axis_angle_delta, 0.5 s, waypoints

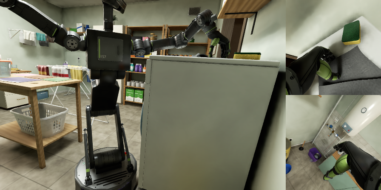R 335 -330 1435, 23 -7 -97, 91 -33 24, 96, tips 15 -12 123, 21 106 124, 4 106 125, -13 107 122, -28 104 102. L 490 506 1186, 0 -1 -100, -53 -85 1, 55, tips 15 -9 124, 21 -78 125, 4 -79 125, -13 -80 122, -27 -81 109. Camera 1027 -208 1135, -87 43 -24, 43 90 6

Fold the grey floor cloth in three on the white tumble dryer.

right position: 0.0 0.0 0.0; rotation: -1.00 0.04 -0.09 0.1
left position: 0.0 0.1 -0.3; rotation: 0.90 -0.43 0.08 0.2; gripper: 4.0; thumb: 0.0 -0.7 0.0; index: 0.0 0.9 0.0; middle: 0.0 1.0 0.0; ring: 0.0 1.1 0.0; little: 0.0 1.0 0.0
